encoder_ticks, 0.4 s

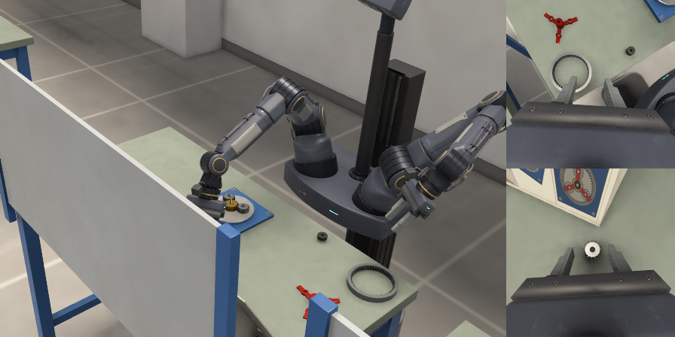R joints -37 63 -45 69 49 38 131, 681 -26 56, 45 27 -85, 51 -86 0, 60. L joints -28 -35 -50 121 -17 57 124, 299 363 173, 47 -33 -82, -57 -82 0, 48. Torso joints 471. Base. Camera 1561 1110 1208, -58 -61 -53, -75 66 5
1629,2762,1534,2838,2601,2479,3542,60,1726,1653,1484,3423,1856,2700,3461,48,471,0,0,2048

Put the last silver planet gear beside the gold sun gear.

1641,2780,1538,2813,2604,2477,3547,60,1725,1653,1484,3423,1857,2700,3461,48,471,0,0,2048
